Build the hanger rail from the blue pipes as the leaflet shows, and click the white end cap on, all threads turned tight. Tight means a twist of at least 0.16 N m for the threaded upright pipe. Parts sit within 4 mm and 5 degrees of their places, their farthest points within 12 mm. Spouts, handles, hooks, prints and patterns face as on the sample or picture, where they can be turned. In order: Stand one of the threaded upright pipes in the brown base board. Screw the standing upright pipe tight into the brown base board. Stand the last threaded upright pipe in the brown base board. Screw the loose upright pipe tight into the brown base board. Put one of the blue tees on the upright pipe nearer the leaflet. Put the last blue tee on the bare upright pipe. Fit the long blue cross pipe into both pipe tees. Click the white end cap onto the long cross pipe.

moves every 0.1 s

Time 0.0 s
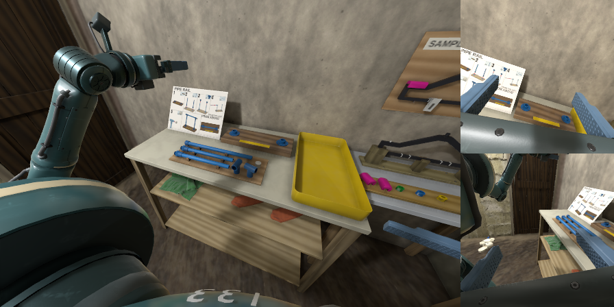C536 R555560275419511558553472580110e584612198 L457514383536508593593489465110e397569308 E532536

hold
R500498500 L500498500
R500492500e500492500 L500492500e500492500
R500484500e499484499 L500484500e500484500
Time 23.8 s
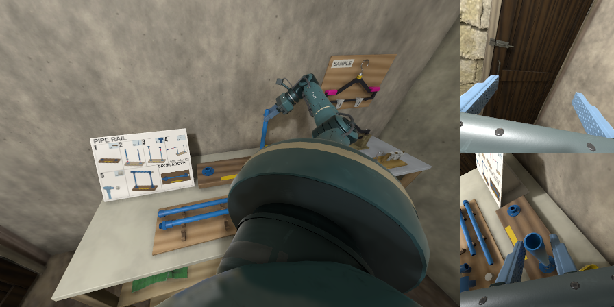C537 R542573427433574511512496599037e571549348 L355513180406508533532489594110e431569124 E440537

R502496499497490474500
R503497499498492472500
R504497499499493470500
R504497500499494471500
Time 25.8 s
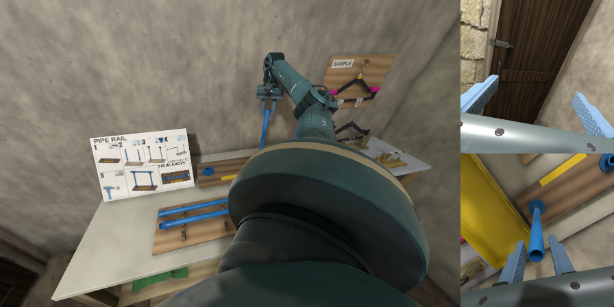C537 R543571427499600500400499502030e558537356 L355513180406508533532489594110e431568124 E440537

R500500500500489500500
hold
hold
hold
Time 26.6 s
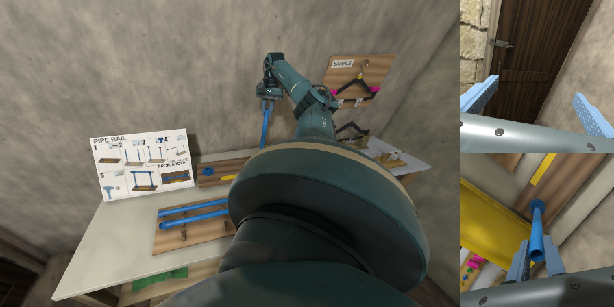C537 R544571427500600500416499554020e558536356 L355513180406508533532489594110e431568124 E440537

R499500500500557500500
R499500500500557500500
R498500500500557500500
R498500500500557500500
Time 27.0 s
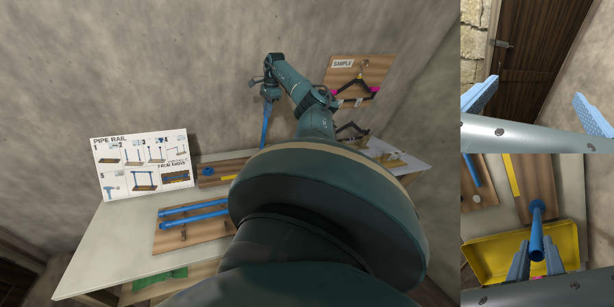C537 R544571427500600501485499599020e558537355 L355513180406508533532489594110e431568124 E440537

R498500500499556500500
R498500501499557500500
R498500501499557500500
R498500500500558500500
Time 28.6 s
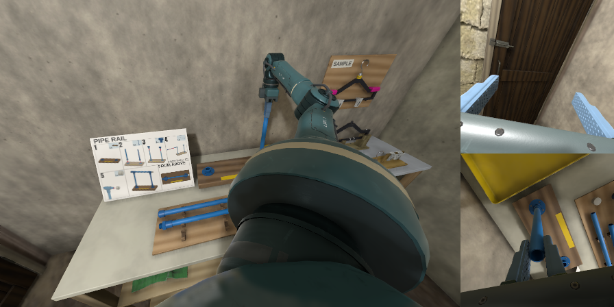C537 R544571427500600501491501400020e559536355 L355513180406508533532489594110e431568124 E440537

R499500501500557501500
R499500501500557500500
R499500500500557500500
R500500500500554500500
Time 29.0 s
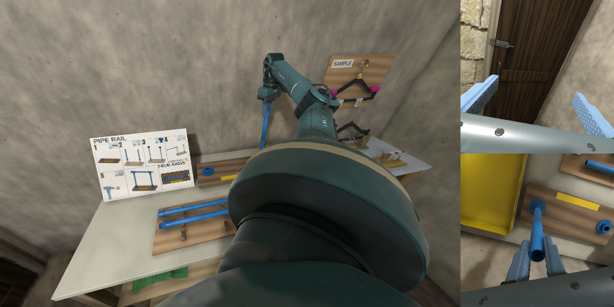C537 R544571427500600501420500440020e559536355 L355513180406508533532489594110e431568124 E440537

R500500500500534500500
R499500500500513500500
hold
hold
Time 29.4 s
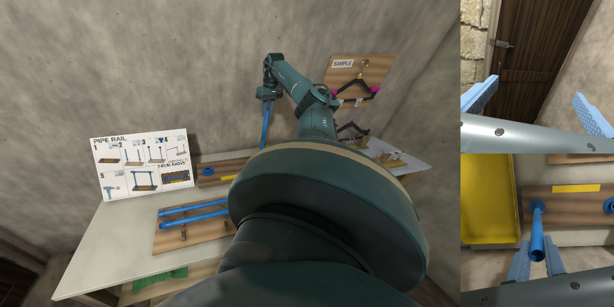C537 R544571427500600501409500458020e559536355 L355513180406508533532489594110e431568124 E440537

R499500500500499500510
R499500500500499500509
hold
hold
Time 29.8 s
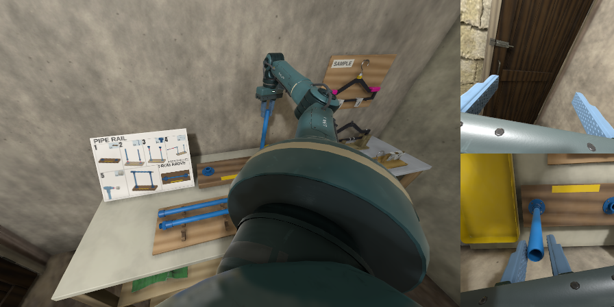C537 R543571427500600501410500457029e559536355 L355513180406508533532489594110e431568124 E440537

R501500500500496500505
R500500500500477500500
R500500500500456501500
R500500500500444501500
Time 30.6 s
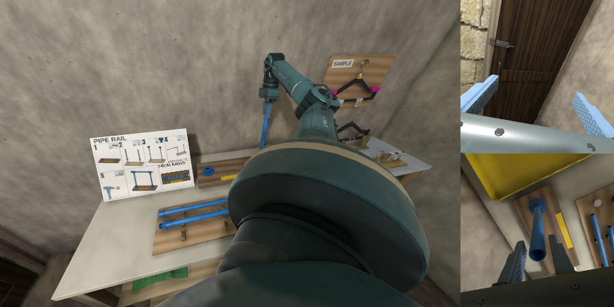C537 R544571427499600501516501401034e559536355 L355513180406508533532489594110e431568124 E440537

R500500500500443500500
R500500500500442500500
R500500500500443500500
R500500500500442500500
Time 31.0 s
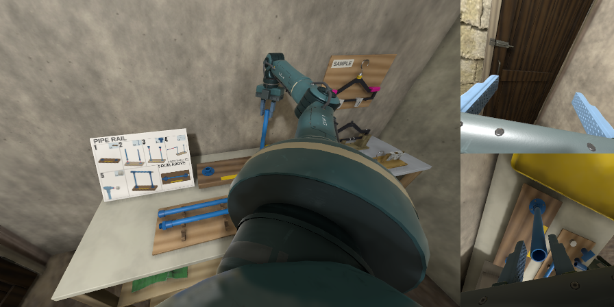C537 R544571427499600500579501438034e559535355 L355513180406508533532489594110e431568124 E440537

R500500500500443501500
R500500500500444501500
R500500500501443500500
R500500500501443500500
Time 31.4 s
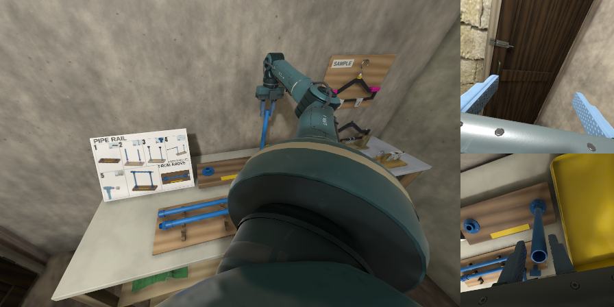C537 R544571427499600500596500528034e559535355 L355513180406508533532489594110e431568124 E440537

R501501500500443500500
R500500500500442501500
R500500500500442501500
R500500500500443500500e500503500
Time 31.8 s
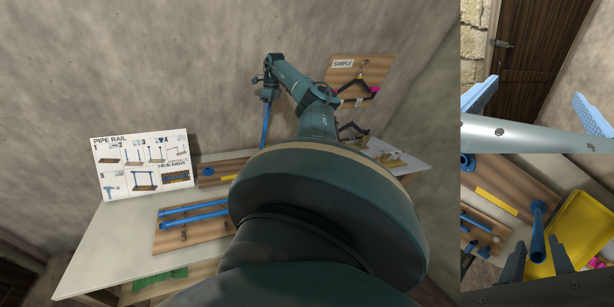C537 R544571427499600500551501586034e559534355 L355513180406508533532489594110e431568124 E440537

R500500500500443500500
R501501500500443500500
R500499501500443501500
R500500500500442500500
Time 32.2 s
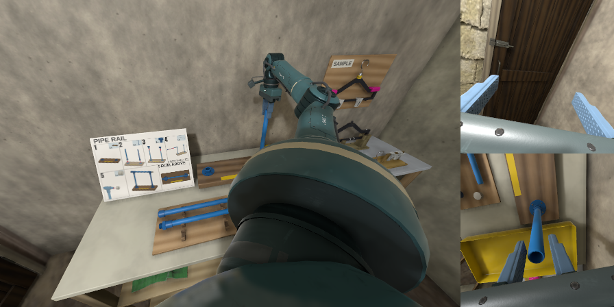C537 R544571427500600500460500592034e558535355 L355513180406508533532489594110e431568124 E440537

R500500500501443500500
R500500500500443500500
R500500500500442500500
R499500500500442501500
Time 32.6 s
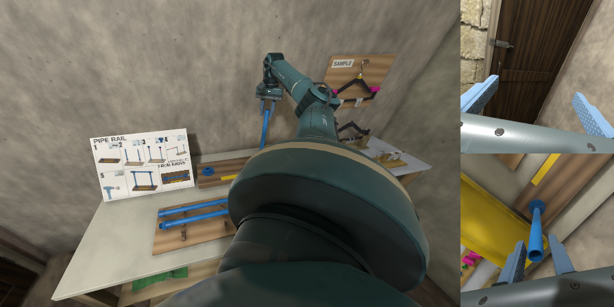C537 R544571427500600501405500530034e559535355 L355513180406508533532489594110e431568124 E440537

R500501500500447501466
R500499500500467500500
hold
R500500500500498500500
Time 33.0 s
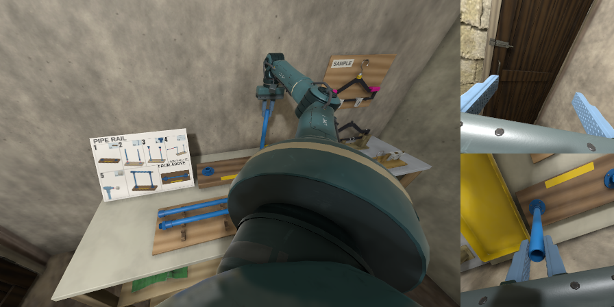C537 R544571427500600501400500490020e559535355 L355513180406508533532489594110e431568124 E440537

hold
hold
R499500500
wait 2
R499500500500524500500
R499500500500547500500
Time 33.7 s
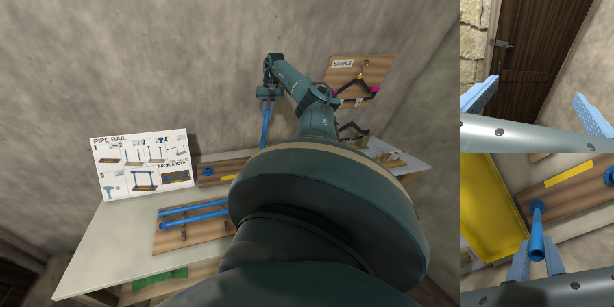C537 R544571427500600501400500503020e559535355 L355513180406508533532489594110e431568124 E440537

R499500500500557500500
R499500500500558500500
R499500500500558500500
R498500500499558500500
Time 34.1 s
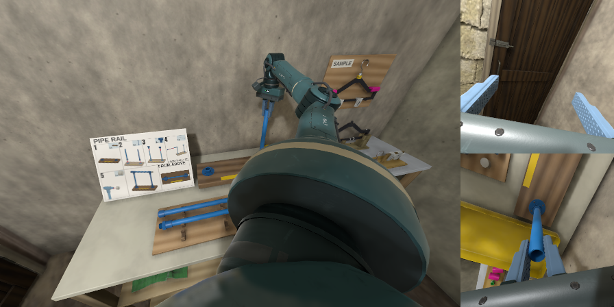C537 R544571427499600501435499576020e559535355 L355513180406508533532489594110e431568124 E440537

R498500500499558500500
R498500500499557500500
R498500500499558500500
R498500499499559500500
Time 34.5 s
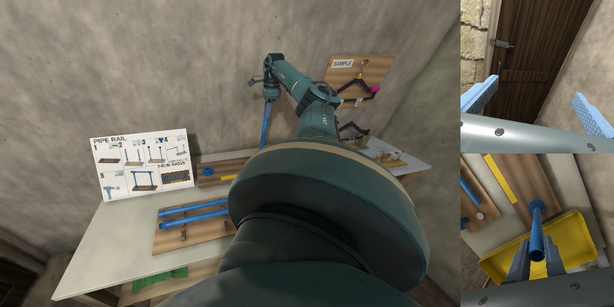C537 R544571427500600501514499599020e559534355 L355513180406508533532489594110e431568124 E440537

R498500499499558500500
R498500500499558500500
R498500500499558500500
R498500499499558500500
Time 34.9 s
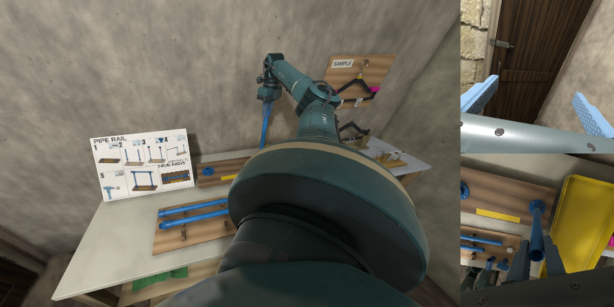C537 R544571427500600501584500555020e559534355 L355513180406508533532489594110e431568124 E440537

R498500499499558501500
R499500500499558501500e499504501
R499500500499558501500
R499500500500559501500
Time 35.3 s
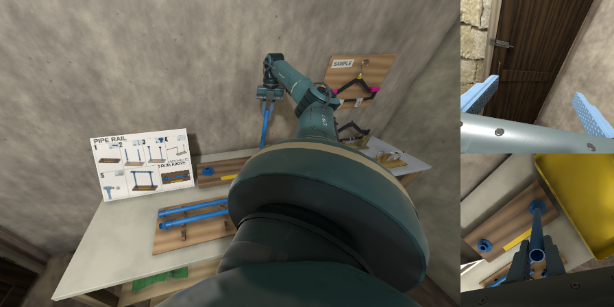C537 R544571427500600500596500473020e559535355 L355513180406508533532489594110e431568124 E440537

R499500500500558501500
R499500500500558501500
R499500501500557501500
R499500501500558501500
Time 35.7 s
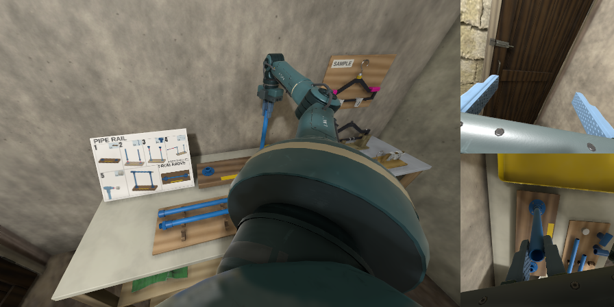C537 R544571427500600501545501410020e559536355 L355513180406508533532489594110e431568124 E440537

R499500501500559501500
R499500501500558501500
R500500501500558501500
R500500501500558501500
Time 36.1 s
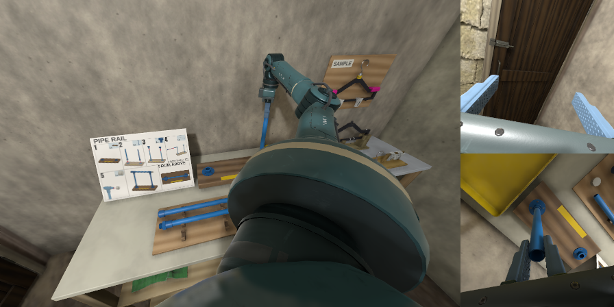C537 R544571427500600501461500408020e559535355 L355513180406508533532489594110e431568124 E440537

R499500500500557501500
R499500500500554500500
R499500500500534500500
hold
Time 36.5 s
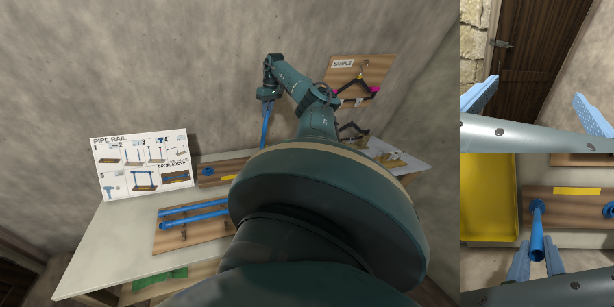C537 R544571427500600501410500455020e559535355 L355513180406508533532489594110e431568124 E440537

R499500500500502500500
hold
hold
R499500500500499500510
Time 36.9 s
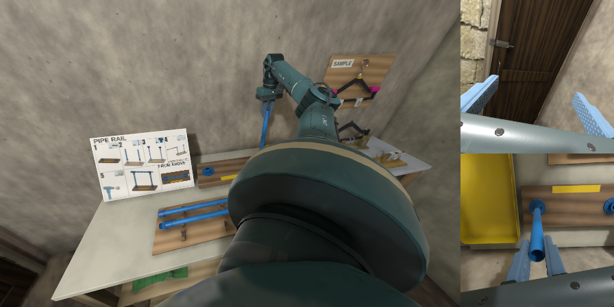C537 R544571427500600501409500458020e559535355 L355513180406508533532489594110e431568124 E440537

R499500500500499500509
R500500500
hold
R501500500500496500505
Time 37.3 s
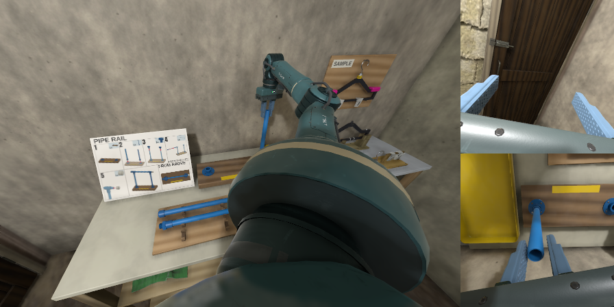C537 R544571427500600501410500457029e559535355 L355513180406508533532489594110e431568124 E440537

R500500500500477501500
R500500500500455501500
R500500500501444500500
R500500500501443500500
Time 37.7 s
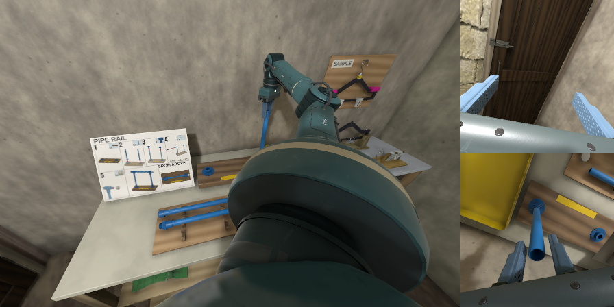C537 R544571427499600501445500416034e559535355 L355513180406508533532489594110e431568124 E440537

R500500500500443500500
R500500500500442500500
R500500500500442500500
R500500500500443500500
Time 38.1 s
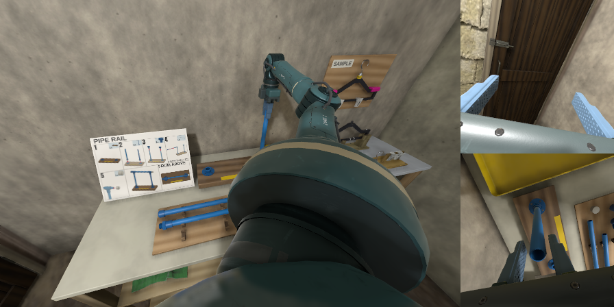C537 R544571427499600500527501404034e559534355 L355513180406508533532489594110e431568124 E440537

R500500500500443500500
R500500500500443501500
R500500500500443501500e499504501
R500499500501443501500
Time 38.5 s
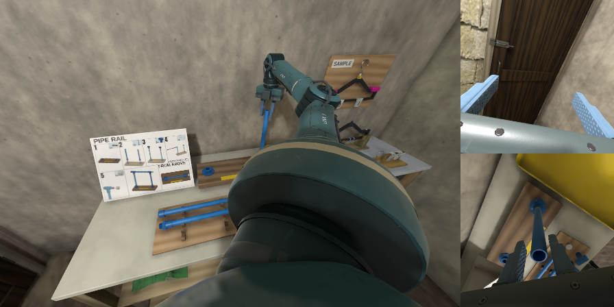C537 R543571427498600500590501457034e559534355 L355513180406508533532489594110e431568124 E440537

R501501500501443500500
R500500500501442500500
R500500500500443500500
R500500500500443500500
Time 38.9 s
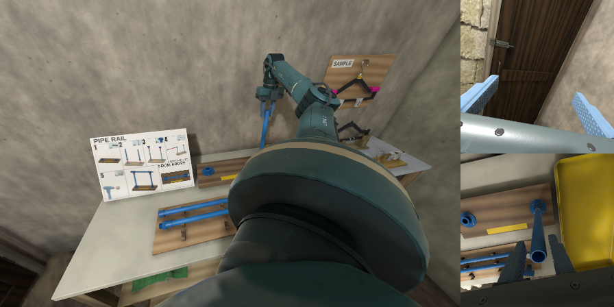C537 R544571427499600500596501528034e559535355 L355513180406508533532489594110e431568124 E440537

R500500500500442500500
R500500500500442501500
R500500500500443501500
R500500500500443500500
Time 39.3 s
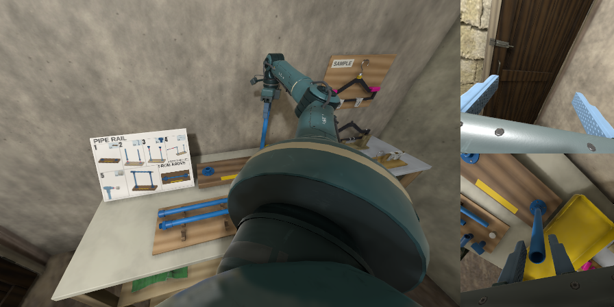C537 R544571427499600500532501595034e559534355 L355513180406508533532489594110e431568124 E440537

R500500500501443500500
R500500500501443501500
R500500500500442500500
R500500500500443500500
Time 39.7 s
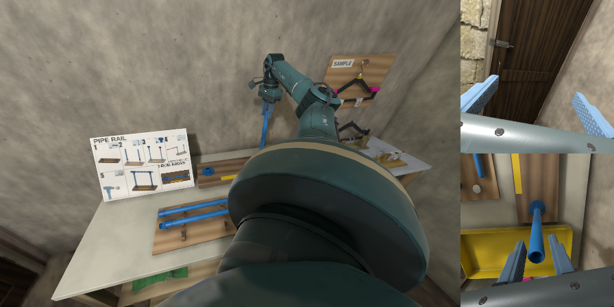C537 R544571427500600500450499587034e559535355 L355513180406508533532489594110e431568124 E440537

R500500500500443500500
R500500500500443500500
R500500500500443500500
R500500500500446500466
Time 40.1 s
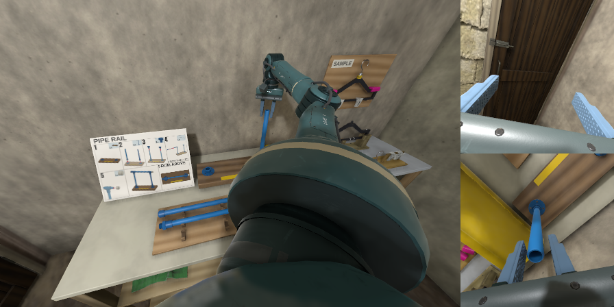C537 R544571427500600501402500520034e559534355 L355513180406508533532489594110e431568124 E440537

R500500500500466500500
hold
R499500500500498501500
hold
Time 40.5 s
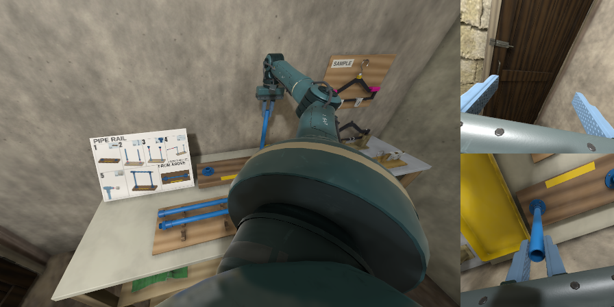C537 R544571427500600501401500490020e559534355 L355513180406508533532489594110e431568124 E440537

hold
R499500500500510501505
R499500500500522500500
R499500500500537500500
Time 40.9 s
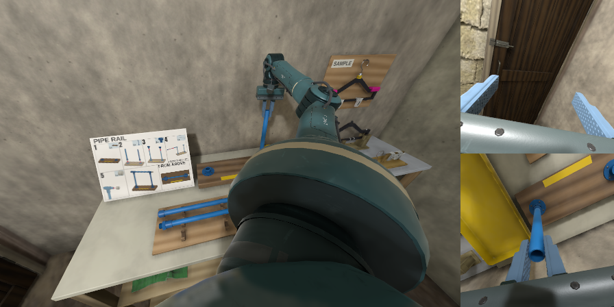C537 R544571427500600501400500500020e559534355 L355513180406508533532489594110e431568124 E440537

R499500500500550500500
R499500500500557500500
R499500500500559500500
R498500500500559500500
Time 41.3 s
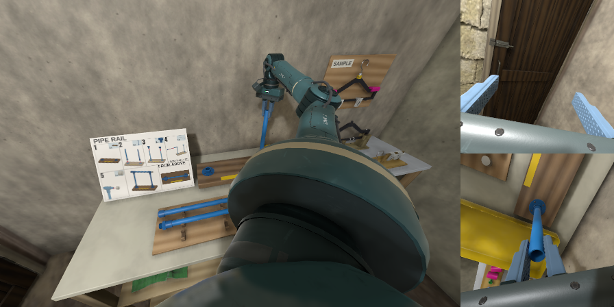C537 R544571427500600501433500574020e559534355 L355513180406508533532489594110e431568124 E440537

R498500500500558500500
R498500500499559500500
R498500500499559500500
R498500500499559500500
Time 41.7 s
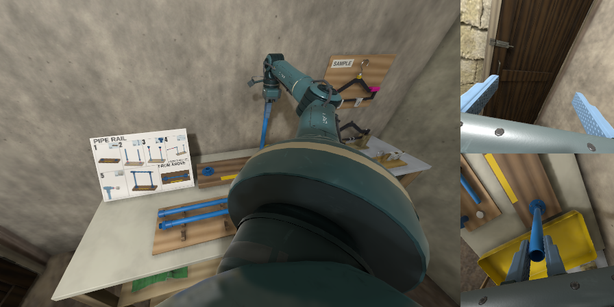C537 R544571427500600500502500600020e559533355 L355513180406508533532489594110e431568124 E440537

R498500500499559500500
R498500500499559500500
R498500500499559500500e498503501
R498500500499559500500
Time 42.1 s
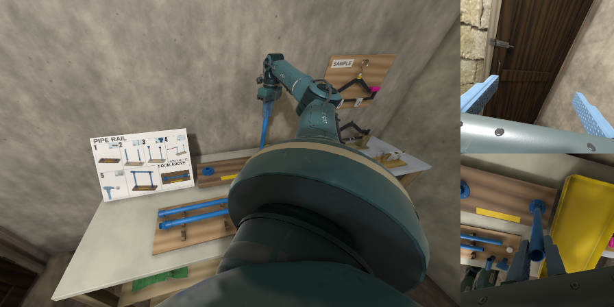C537 R544571427500600500583500555020e558533355 L355513180406508533532489594110e431568124 E440537

R499500499500559500500
R499500499500559500500
R499500500499559500500
R499500501499559501500
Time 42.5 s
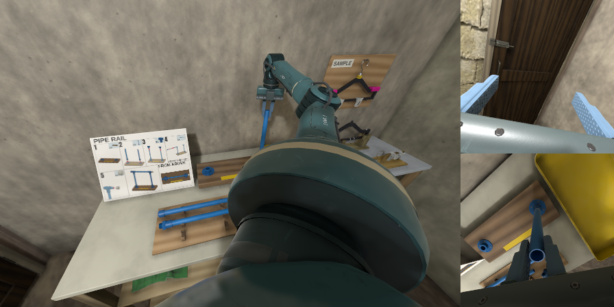C537 R544571427500600501596501473020e559534355 L355513180406508533532489594110e431568124 E440537

R499500500499559501500
R499500500500558501500
R499500500500559501500
R499500500500559501500
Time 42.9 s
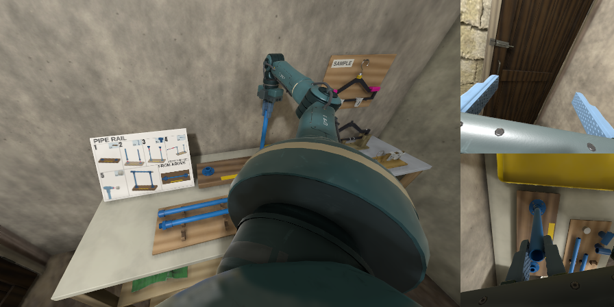C537 R544571427500600501542501409020e559535355 L355513180406508533532489594110e431568124 E440537

R499500501499558501500
R499500501499557501500
R499500500500554501500
R499500500500545501500
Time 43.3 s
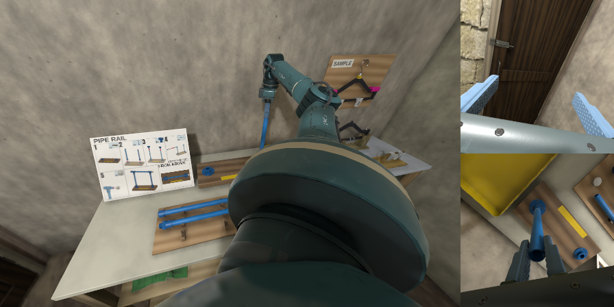C537 R544571427500600501462501408020e559535355 L355513180406508533532489594110e431568124 E440537

R499499500500535501500
R499499500500528501500
R499499500500522501500
R499499500500517501500
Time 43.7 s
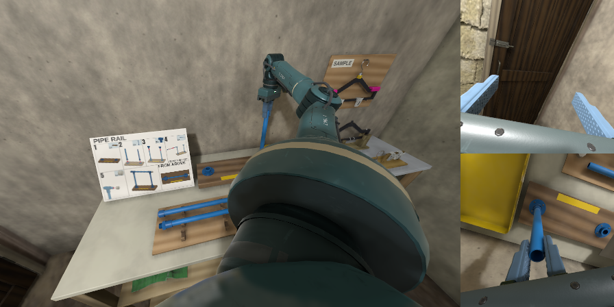C537 R544571427500600501427501431020e559535355 L355513180406508533532489594110e431568124 E440537

R499499500500513501500
hold
R499499500500505501505
hold
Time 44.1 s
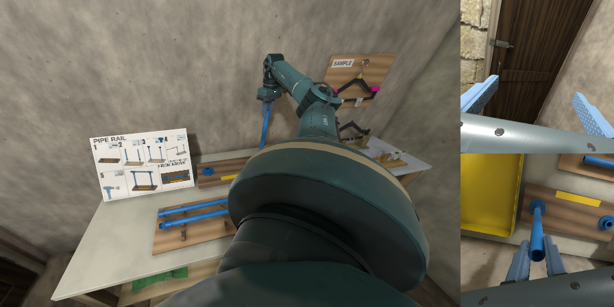C537 R544571427500600501422500438020e559535355 L355513180406508533532489594110e431568124 E440537

hold
hold
hold
R499499500500503500510
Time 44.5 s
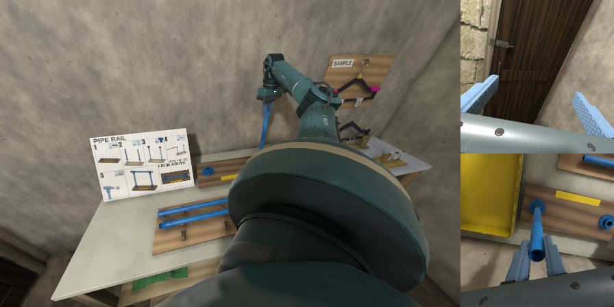C537 R544571427499600501421500439025e559535355 L355513180406508533532489594110e431568124 E440537

R499499500500503500509
hold
hold
R501497500500499501515
